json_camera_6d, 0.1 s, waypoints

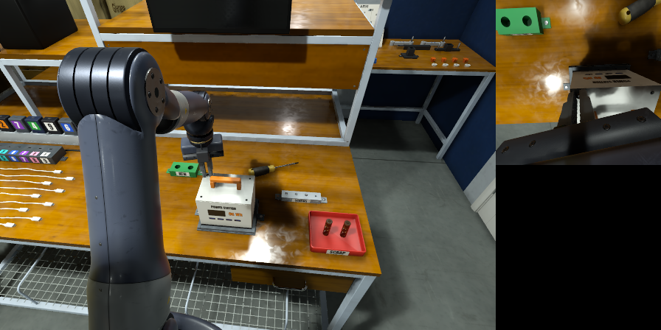R -122 22 803, 3 74 67, 99 -11 8, 8. Base. Camera 710, -3 -73 -68
{"arm": {"position": [-0.122, 0.022, 0.803], "rotation": [-0.138, -0.661, 0.737, 0.990, -0.115, 0.082], "gripper": 0.008}, "base": [0.000, 0.000, 0.000]}

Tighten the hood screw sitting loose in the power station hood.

{"arm": {"position": [-0.120, 0.022, 0.803], "rotation": [-0.247, -0.643, 0.725, 0.968, -0.190, 0.161], "gripper": 0.000}, "base": [0.001, 0.000, 0.000]}
